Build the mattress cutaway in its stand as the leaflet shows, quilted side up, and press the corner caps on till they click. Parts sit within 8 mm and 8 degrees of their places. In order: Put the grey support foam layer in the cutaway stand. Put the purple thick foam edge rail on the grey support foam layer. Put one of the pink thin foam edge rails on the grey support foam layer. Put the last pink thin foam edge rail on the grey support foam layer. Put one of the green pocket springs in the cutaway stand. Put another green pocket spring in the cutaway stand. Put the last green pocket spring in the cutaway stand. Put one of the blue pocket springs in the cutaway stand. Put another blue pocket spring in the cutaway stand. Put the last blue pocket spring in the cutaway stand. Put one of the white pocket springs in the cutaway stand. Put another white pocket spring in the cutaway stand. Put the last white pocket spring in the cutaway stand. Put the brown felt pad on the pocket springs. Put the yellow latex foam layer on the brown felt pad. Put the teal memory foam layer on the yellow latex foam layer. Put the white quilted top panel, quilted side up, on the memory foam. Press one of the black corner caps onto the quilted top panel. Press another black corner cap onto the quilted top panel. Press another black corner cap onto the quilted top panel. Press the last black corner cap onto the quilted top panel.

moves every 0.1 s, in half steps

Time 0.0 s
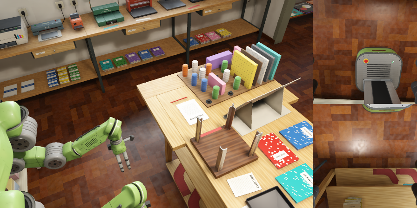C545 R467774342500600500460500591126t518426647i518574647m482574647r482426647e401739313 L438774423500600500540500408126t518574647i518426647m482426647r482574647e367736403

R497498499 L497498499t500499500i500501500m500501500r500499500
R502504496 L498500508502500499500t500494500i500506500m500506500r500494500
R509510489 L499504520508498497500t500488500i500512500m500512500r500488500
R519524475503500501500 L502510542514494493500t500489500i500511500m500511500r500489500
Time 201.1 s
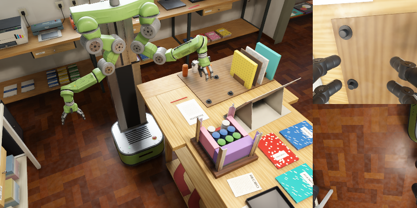C545 R331819536488599492591514539126t518426647i518574647m482574647r482426647e401739582 L573766575520596478469527591063t519540647i518461647m482461646r482539647e495741609

L491504615503498501500
L489502614503496498500
L486502614
L483502613
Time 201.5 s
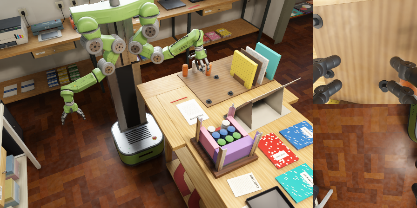C545 R331819536488599492591514539126t518426647i518574647m482574647r482426647e401739582 L570766601521595479468527591063t519540647i518461647m482461646r482539647e489742613

L480500613503498501500
L477502612504496499500
L477502612503496498500
Re500498500 L476504611e501504509
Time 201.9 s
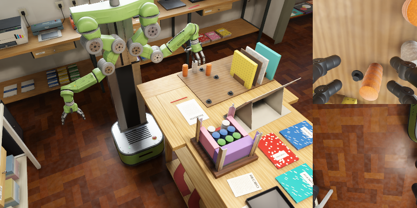C545 R331819536488599492591514539126t518426647i518574647m482574647r482426647e401739582 L566766624523595480467527590063t519540647i518461647m482461646r482539647e486741615

L477506605502498499500e505504511
L479508594502498499500e508506512
L484512569502498499500
L489510544502498499500
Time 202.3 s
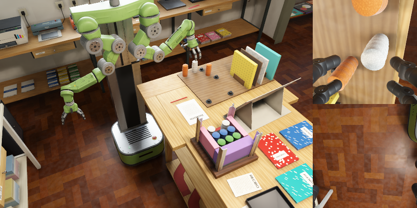C545 R331819536488599492591514539126t518426647i518574647m482574647r482426647e401739582 L562768641524595481466527590063t519540647i518461647m482461646r482539647e488742617

L494506519
L498502504500498500500
L500500500
hold
Lt500497500i500503500m500503500r500497500
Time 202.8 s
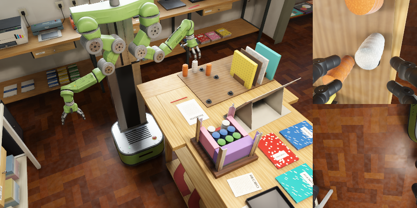C545 R331819536488599492591514539126t518426647i518574647m482574647r482426647e401739582 L562769642524595481465527590063t519540647i518461647m482461646r482539647e488743618

L500506500499500503500t500495500i500505500m500505500r500495500
L501512497498500508500t500495500i500505500r500495500
L504524495496500515500t500495500i500505500m500505500r500495500
L507534493494500519500t500495500i500505500m500505500r500495500
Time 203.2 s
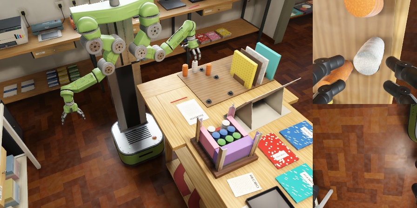C545 R331819536488599492591514539126t518426647i518574647m482574647r482426647e401739582 L562772642517596479463526589051t519533647i518466647m482466646r482533647e489742619

L505540494494500516500t500495500i500506500m500505500r500495500
L502538496496500512500t500495500i500506500m500505500r500495500
L501530497t500495500i500506500m500505500r500494500
L499522498t500495500i500506500m500505500r500494500
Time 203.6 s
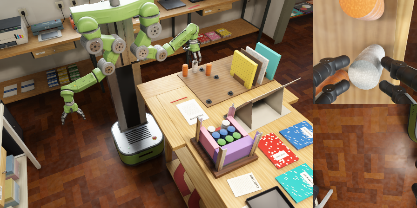C545 R331819536488599492591514539126t518426647i518574647m482574647r482426647e401739582 L563780641510597476461526589037t519527647i518473647m482472646r482527647e492742620

L497512499t500495500i500506500m500505500r500494500
Lt500495500i500506500m500505500r500494500
Lt500495500i500506500m500505500r500494500
Lt500495500i500501500m500505501r500499500
